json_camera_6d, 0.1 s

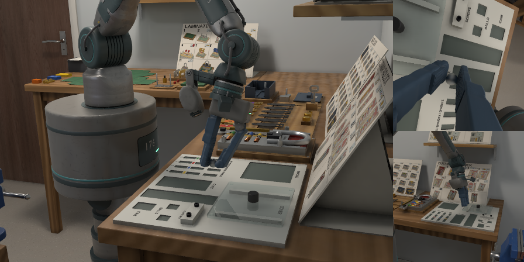R 26 66 995, -26 96 8, -91 -28 32, 18. Base. Camera 423, -3 -96 -29
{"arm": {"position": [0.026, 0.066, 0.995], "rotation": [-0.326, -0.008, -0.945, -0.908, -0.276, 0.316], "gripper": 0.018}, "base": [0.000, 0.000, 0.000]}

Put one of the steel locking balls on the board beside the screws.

{"arm": {"position": [-0.005, 0.079, 0.958], "rotation": [-0.330, 0.071, -0.941, -0.916, -0.267, 0.301], "gripper": 0.011}, "base": [0.000, 0.000, 0.000]}
